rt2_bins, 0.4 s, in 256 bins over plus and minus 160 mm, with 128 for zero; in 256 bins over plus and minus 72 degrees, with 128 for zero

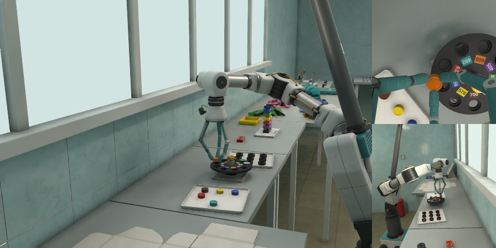R 583 -18 913, 0 0 -100, -75 -66 0, 19, tips 0 -15 198, 14 8 199, -15 9 199. Base. Camera -80 1295 1361, 51 -84 -21, -86 -51 -2

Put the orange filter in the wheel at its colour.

0 141 69 123 128 128 140 248 128 128 128 128 128 128 128 128 128 128 128 128
